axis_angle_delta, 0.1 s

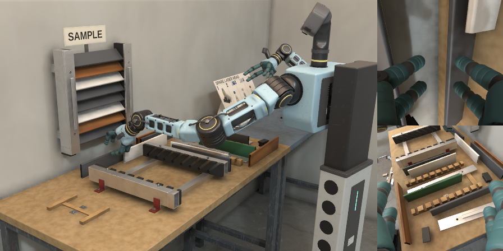R 468 -149 322, 5 88 -48, 98 -13 -13, 112, tips 19 -66 131, 19 66 131, -19 66 131, -19 -66 131. L 632 572 88, 72 16 -67, -65 -15 -74, 34, tips 19 25 131, 19 -25 131, -19 -25 131, -19 25 131. Base. Camera -804 1476 694, 70 -65 -29, -68 -74 1

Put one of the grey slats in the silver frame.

right position: 0.0 0.0 0.0; rotation: 0.73 -0.64 0.26 0.1
left position: 1.0 0.1 -2.5; rotation: 0.94 -0.10 0.32 0.2; gripper: 3.4; thumb: 0.0 0.1 0.0; index: 0.0 0.0 -0.1; middle: 0.0 0.0 -0.1; ring: 0.0 0.0 -0.1
